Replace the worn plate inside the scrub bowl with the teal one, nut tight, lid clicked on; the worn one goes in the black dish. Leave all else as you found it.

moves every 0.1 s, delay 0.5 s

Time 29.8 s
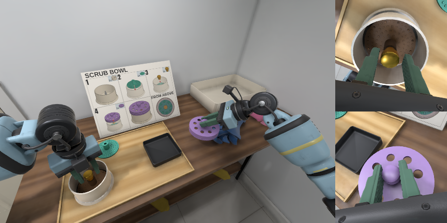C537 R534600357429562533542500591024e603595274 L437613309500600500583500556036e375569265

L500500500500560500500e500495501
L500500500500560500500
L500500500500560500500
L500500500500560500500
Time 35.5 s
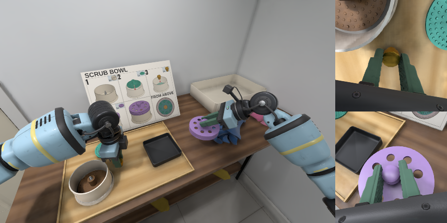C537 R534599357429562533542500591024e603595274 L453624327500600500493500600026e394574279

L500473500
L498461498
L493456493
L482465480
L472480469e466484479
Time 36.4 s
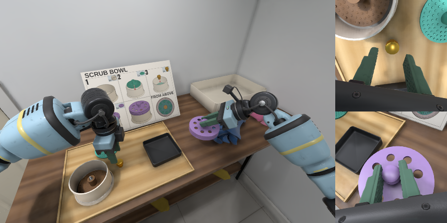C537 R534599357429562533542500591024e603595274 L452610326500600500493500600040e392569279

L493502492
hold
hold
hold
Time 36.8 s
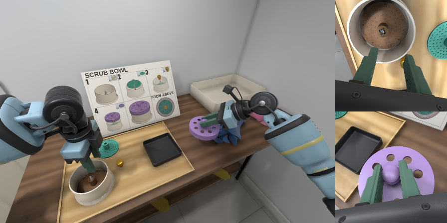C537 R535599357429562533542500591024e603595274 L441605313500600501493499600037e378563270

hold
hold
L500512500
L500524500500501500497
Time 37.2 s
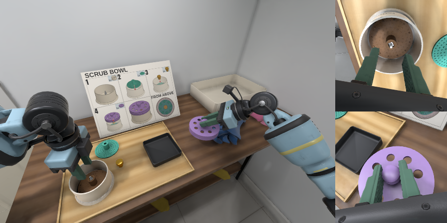C537 R535599357429562533542500591024e603595274 L437605309500600500493500600037e374563265

L500529500
L500528500500500500500
L500525500
L500520500
L500511500
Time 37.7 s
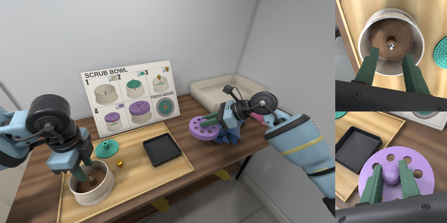C537 R534599357429562533542500591024e603595274 L437608308500600500493500600037e374564265

hold
L500500500
L500500500500500500466
hold
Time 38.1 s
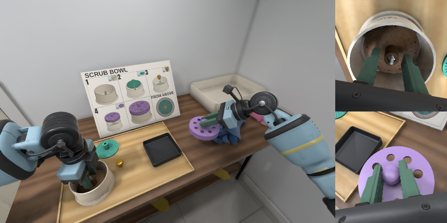C537 R535599357429562533542500591024e603595274 L437620308500600500494500600034e374569264

hold
hold
L501498500
L500491500
L500482500
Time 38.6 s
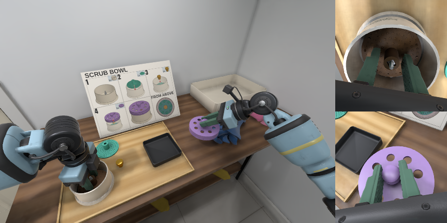C537 R534599357429562533542500591024e603595274 L437621308500600500494500600033e374570264

L500475500
L500471500
L501467500e500482505
L504464503e504482509
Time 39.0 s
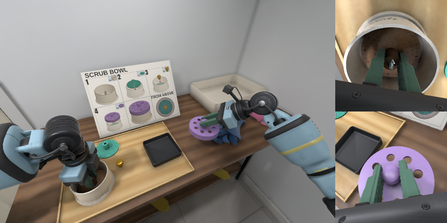C537 R535599357429562533542500591024e603595274 L437621308500600500494500600021e374570264

L519474512500499500500e517489520
L534489522
L543501528
L544508529500499500500
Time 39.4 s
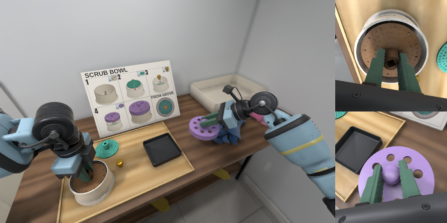C537 R534599357429562533542500591024e603595274 L437610308500600500494500600021e374567265

L545511529
L545511529
L546512529501499500500
L545511529
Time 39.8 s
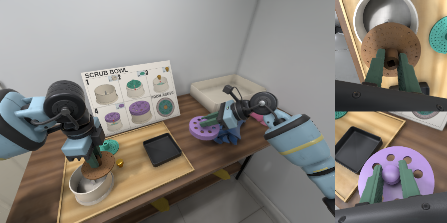C537 R535599357429562533542500591024e603595274 L447601315500600500493500600021e381562273

L544511529
L543511528
L537510524
L530508519501499500500
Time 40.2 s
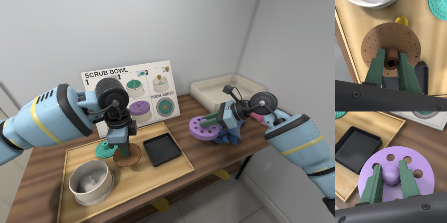C537 R534599357429562533542500591024e603595274 L466606327500600499492501600021e400563285

L520505514
L511503509
L504501504
hold
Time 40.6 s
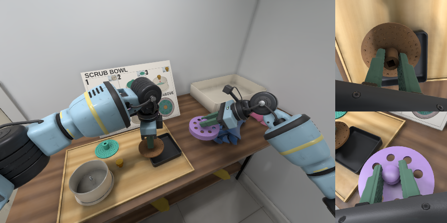C537 R534599357429562533542500591024e603595274 L485610338500600499491501600021e422563291

L500500500
hold
L500502500
L499508502
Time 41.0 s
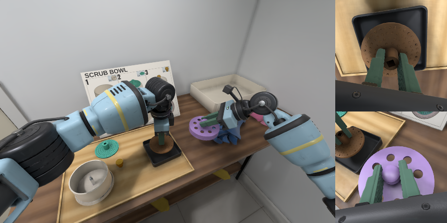C537 R534599357429562533542500591024e603595274 L492612344499600500490500600021e435563292

L498515503
L498519502
L499519500
L499517500
L499513500500500500519
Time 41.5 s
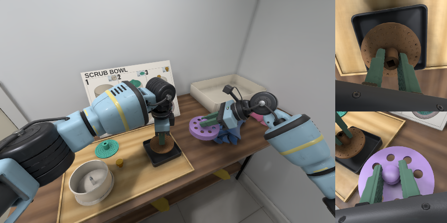C537 R534599357429562533542500591024e603595274 L493613344500600500490500600021e435563292

L500508500
hold
hold
hold
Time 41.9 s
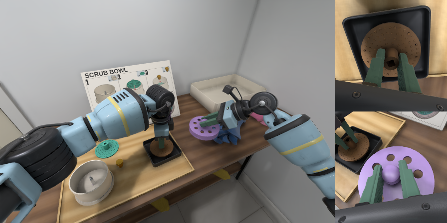C537 R534599357429562533542500591024e603595274 L492620344500600500490500600021e436566292

hold
L500498500
L500488500
L499477500
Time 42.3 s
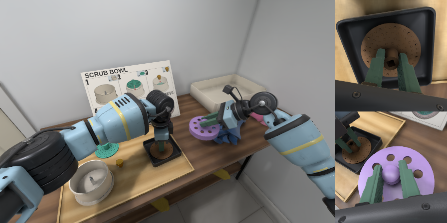C537 R534599357429562533542500591024e603595274 L492624344500600500490500600022e436568292

L490469500
L478469501
L464478501500499500500
L454492501
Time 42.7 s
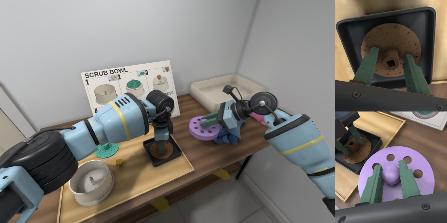C537 R534599357429562533542500591024e603595274 L492623344500600500490500600040e436568292

L449500502
L449501502
L450501501
L450501501500499500500
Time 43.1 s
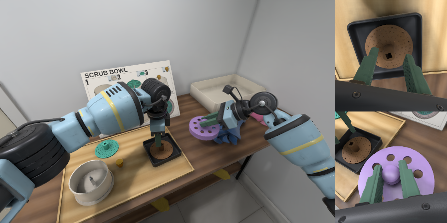C537 R534599357429562533542500591024e603595274 L487612345500600500490500600040e431562292

L451501501
L453501501
L459501501499500500500
L467501501
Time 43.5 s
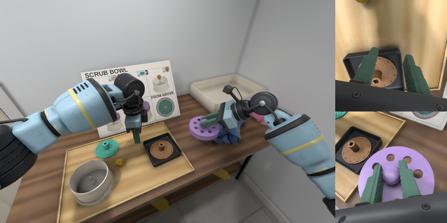C537 R535599357429562533542500591024e603595274 L467610346500600500489500599040e414562290

L478501501
L487500501
L494500500
L498500500
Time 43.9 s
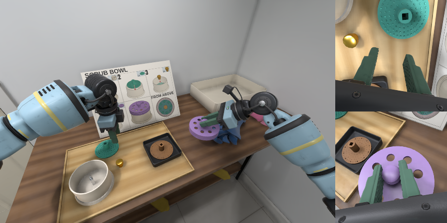C537 R535599357429562533542500591024e603595274 L446610346500600501489499599040e400563285

hold
hold
L498510501500500500497
L497520502500500500495
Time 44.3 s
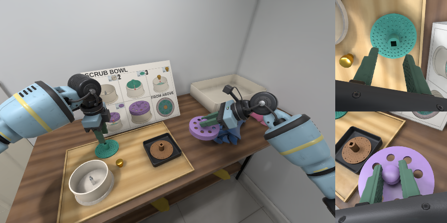C537 R535599357429562533542500591024e603595274 L435610347500600500489500599040e395563282

L497526501
L499524500
L500521500
L500516500500500500465
L500509500
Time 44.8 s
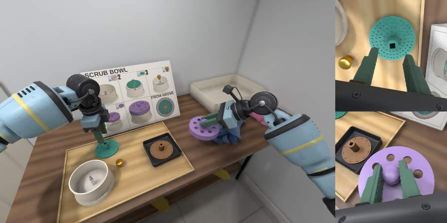C537 R534599357429562533542500591024e603595274 L434612347500600500489500599037e394563282

L500503500
hold
L500502500
L500494500500502500500
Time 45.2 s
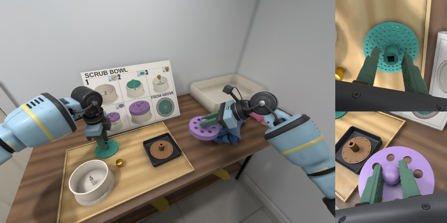C537 R535599357429562533542500591024e603595274 L434622347500600500489500599035e395568281

L500483500500507500500
L500467500500517500500
L500459497500527500500
L501460486500533500500
L502468472500535500500e479483489
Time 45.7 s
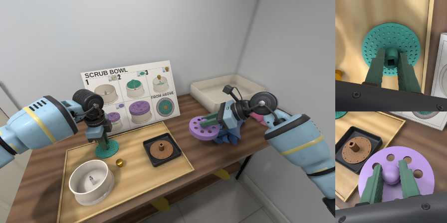C537 R534599357429562533542500591024e603595274 L434624347500600500489500599020e395569281

L503482460500536500500
L503494453499536500500
L504502450499536500500
L504504451499535500500
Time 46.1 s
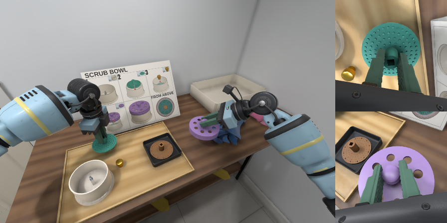C537 R534599357429562533542500591024e603595274 L434612347500600500512500599020e394563281

L503504457499531500500
L503503464499526500500
L503503473499519500500
L502503483499512500500
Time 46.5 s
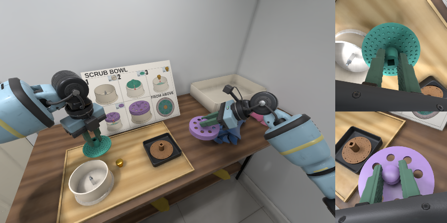C537 R535599357429562533542500591024e603595274 L435603332500600501561500579020e384559275

L500501492
hold
L500500500500500500500
hold
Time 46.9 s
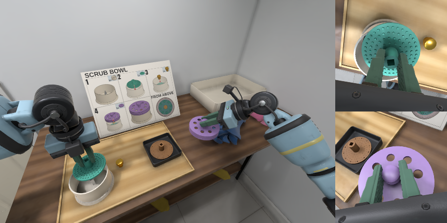C537 R535599357429562533542500591024e603595274 L436604313500600501590500543020e375560267

L501501500
L501507501
L501515502
L500519502
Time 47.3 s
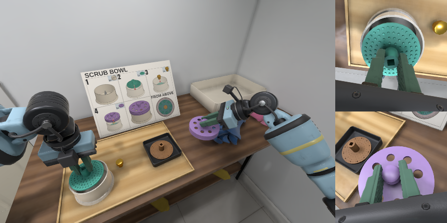C537 R534599357429562533542500591024e603595274 L437605308500600500594500533020e374561266

L500520501500501499500
L500520500
L500521500500500500500
L500518500
L501515500500500500520
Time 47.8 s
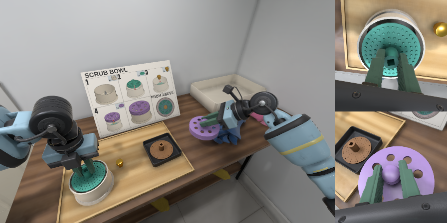C537 R534599357429562533542500591024e603595274 L437609309499600500594501533020e374562266

L501508500
hold
hold
L499498500500499500500
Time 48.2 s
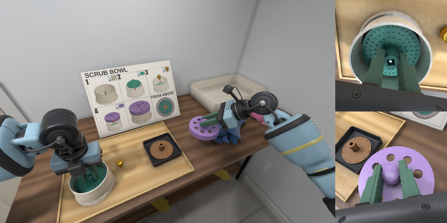C537 R535599357429562533542500591024e603595274 L437618309500600500594500533020e374566265

L499490500500493500500e499492501
L500480500500487500500
L501474500500484500500
L501474501500483500500
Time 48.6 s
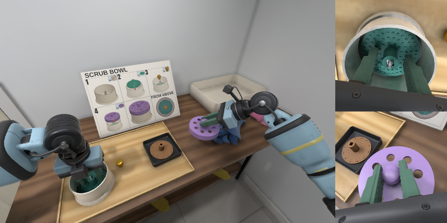C537 R535599357429562533542500591024e603595274 L437621309500600500595500533040e374568265

L505478506500483500500
L511484512500482500500
L515492517500482500500
L517500519500483500500
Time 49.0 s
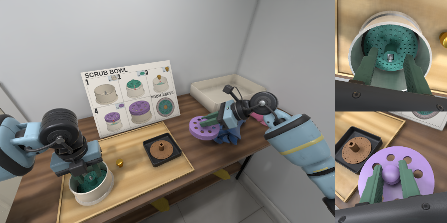C537 R535599357429562533542500591024e603595274 L437615309500600500589500545040e374565265

L517504519500483500500
L517504519500483500500
L517504519500483500500
L517504519500483500500
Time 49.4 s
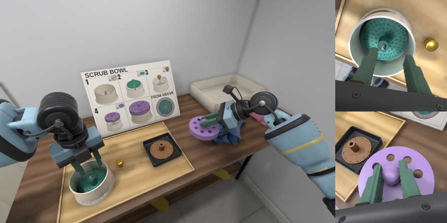C537 R535599357429562533542500591024e603595274 L440607313500600500575500566040e377562268

L514504516501486500500
L511503512501490500500
L506501506500495500500
L502500502500498500500
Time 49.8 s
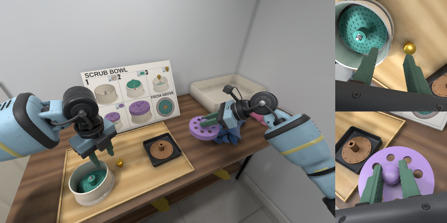C537 R534599357429562533542500591024e603595274 L448608321500600500555500583040e385563275

hold
hold
L500511501
L500523501500500500497
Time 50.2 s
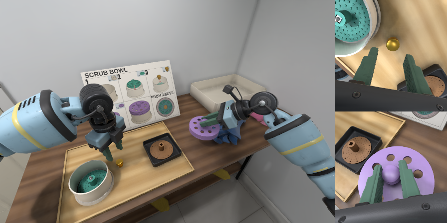C537 R534599357429562533542500591024e603595274 L453609327500600500539500592040e392564280

L500529500
L500527500
L500524500
L500518500
L500510501
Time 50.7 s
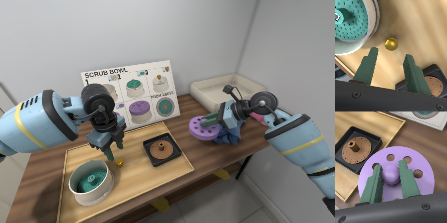C537 R534599357429562533542500591024e603595274 L453611327500600500538500592040e393565281

hold
hold
L500500499500500500463
hold
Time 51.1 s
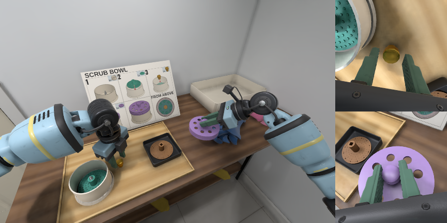C537 R534599357429562533542500591024e603595274 L453622327500600500538500592037e393570279

L500500500
hold
L500499500
L500491500500499500500
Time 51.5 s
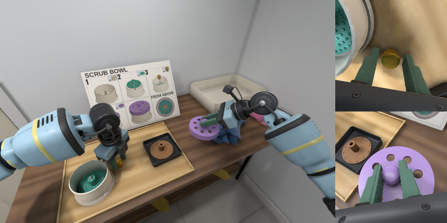C537 R534599357429562533542500591024e603595274 L453625327500600500538500592037e393572279

L500482500500496500500
L500471500500492500500e499484503
L499464499500488500500
L493463492500484500500
L485468483500482500500
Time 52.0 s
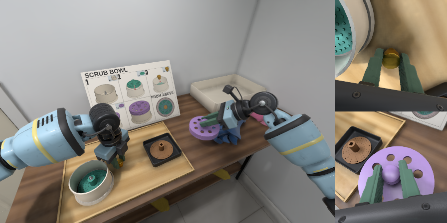C537 R534599357429562533542500591024e603595274 L453625327500600500538500592025e393572279

L477480474500482500500
L473495469499483500500
L474503470499485500500
L478503475499488500500
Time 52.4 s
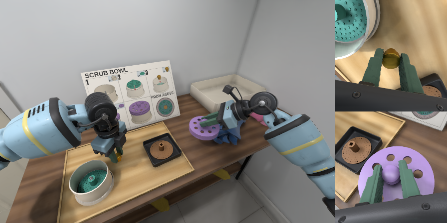C537 R535599357429562533542500591024e603595274 L453614327500600500528500596025e393566280

L484502482500491500500
L490501488500494500500
L495500494
hold
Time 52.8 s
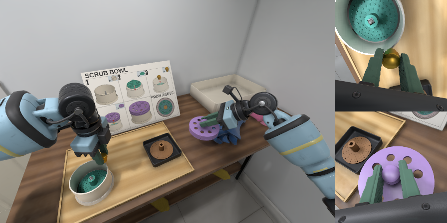C537 R534600357429562533542500591024e603595274 L444605317500600500502500600025e383563274

hold
hold
L500506500500496500500
L500512500500493500500
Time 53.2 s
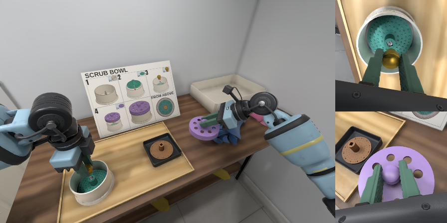C537 R535600357429562533542500591024e603595274 L437606309500600500487500599025e375564266

L500514500500493500500
L500511500500494500500
L500510500500494500500
L500509500500498500500
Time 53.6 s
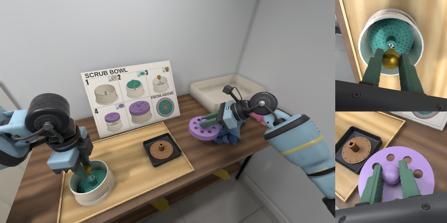C537 R534600357429562533542500591024e603595274 L437606309500600500486500599025e374564265

L500506500500520500500
L500502500500543500500e499495501
L500502500500554500500
L500502500500557500500
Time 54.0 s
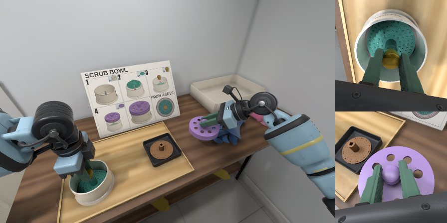C537 R535600357429562533542500591024e603595274 L437611309500600500476500597025e374566265

L500502500500557500500
L500502500500557500500
L500502499500557500500e500496500
L500502499500557500500
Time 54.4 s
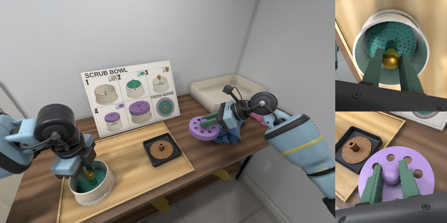C537 R534599357429562533542500591024e603595274 L437613309500600500514500599025e374566265

L500502499500557500500
L500502499500557500500
L499502499499558501500e500496501
L499502499499558501500
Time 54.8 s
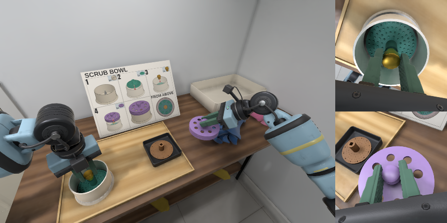C537 R534599357429562533542500591024e603595274 L437613309500600500583500556025e374565265

L499502499500557500500
L499502499500556500500
L499502499500557501500e500496501
L499502499500557501500
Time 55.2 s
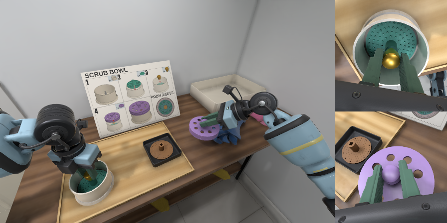C537 R534600357429562533542500591024e603595274 L437613309500600500597500477025e374564265

L498502500500557501500
L498502500500557501500
L498502500500557501500e500496500
L498502500500557501500
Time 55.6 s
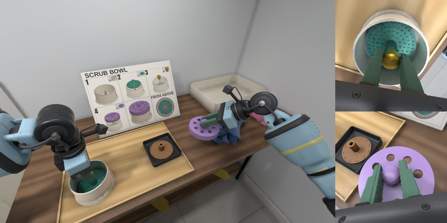C537 R534599357429562533542500591024e603595274 L437613309501600500548500412025e373563265

L499502500500557501500
L499502500500557501500
L499502501500557501500
L499502501499557501500e500496501
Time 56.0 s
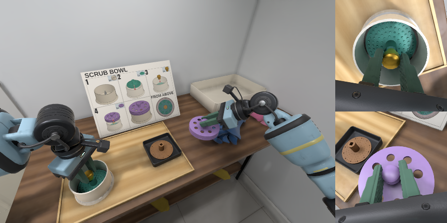C537 R534599357429562533542500591024e603595274 L437613309501600500467501405025e373562265

L499502501500557501500
L499502501500557501500
L499502501500557501500
L499502501500553501500
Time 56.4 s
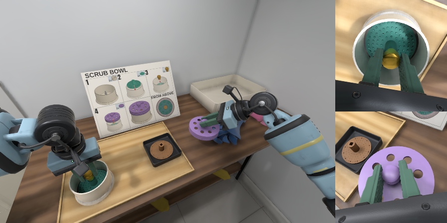C537 R535600357429562533542500591024e603595274 L437613309500600500408501461025e373561265

L500502501500534501500
hold
L500502500500503500500
hold
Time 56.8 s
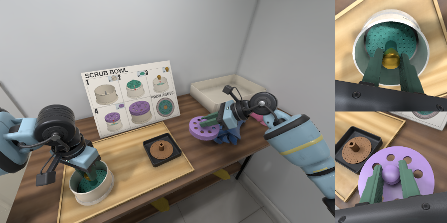C537 R534600357429562533542500591024e603595274 L437613309500600500409500542025e373560265

hold
L500500500
hold
hold
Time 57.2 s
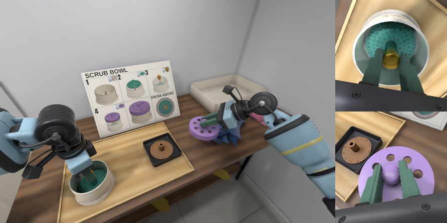C537 R534600357429562533542500591024e603595274 L437613309500600500433500574025e373560265

hold
L500501500500477500511
L500502500500454500500
L500502501500444500500
L500501501500444500500
L500500500500444500500e500500500
L500500500501444500500
